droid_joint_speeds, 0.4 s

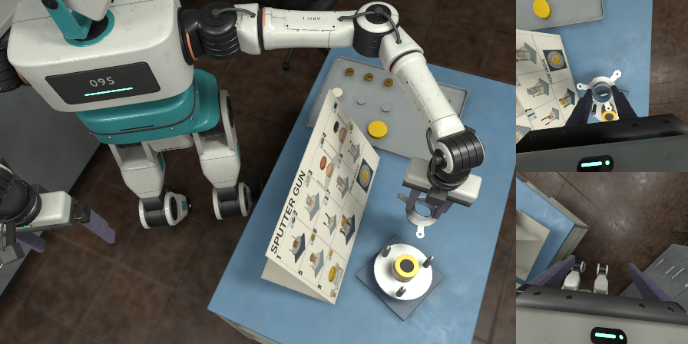R joints 117 24 -93 92 -65 97 -111, 433 -79 358, 0 0 -100, 0 -100 0, 128. L joints 85 83 -85 72 -90 90 140, 395 625 178, -1 0 -100, 48 88 -1, 47. Torso joints 336. Base. Camera 726 337 1127, -44 -6 -89, 9 99 -12

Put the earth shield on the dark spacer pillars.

[0.00, 0.00, 0.00, 0.00, 0.00, 0.00, 0.00, 0.00, 0.26, -0.69, -0.15, -0.59, -0.03, 0.11, -0.02, 0.71, 0.000, 0.000, 0.000, 0.000]
